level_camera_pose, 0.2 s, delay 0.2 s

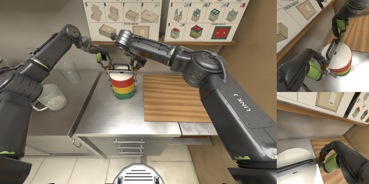R -17 323 517, -14 98 13, 70 0 71, 19, tips 15 29 124, 24 64 125, 6 64 125, -10 42 56, -22 42 51. L -194 320 527, 15 98 -13, -69 1 -72, 19, tips 15 -28 124, 24 -61 125, 6 -64 125, -10 -42 56, -22 -42 51. Base. Head 0 46. Camera 546, 0 72 69, 100 0 0
R496581379486598513570500571019t500500500i500500500m500500500r500500500l500500500 L452580382515598487431501428019t500500500i500500500m500500500r500500500l500500500 B500500500 E500500

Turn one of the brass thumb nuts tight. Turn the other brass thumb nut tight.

R496581379481598502514501599023t500499500i500502500m500503500r500499500 L451580381520598497487500401023t500501500i501497500m500497500r500501500
